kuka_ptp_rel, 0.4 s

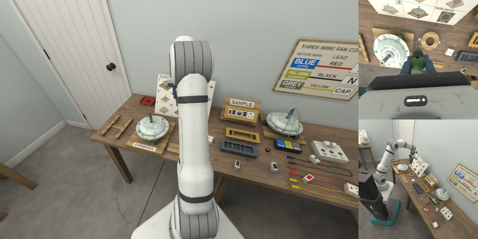R joints 30 27 84 0 68 9, 562 -286 252, 0 0 -100, -62 -78 0, 31. Torso joints 466. Base. Head -35 43. Camera -8 102 706, 60 -42 -68, -57 -82 0

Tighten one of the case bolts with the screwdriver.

PTP_REL {A1 -2.64, A2 1.13, A3 -2.21, A4 0.16, A5 0.94, A6 -46.62}
GRIP(21.7)
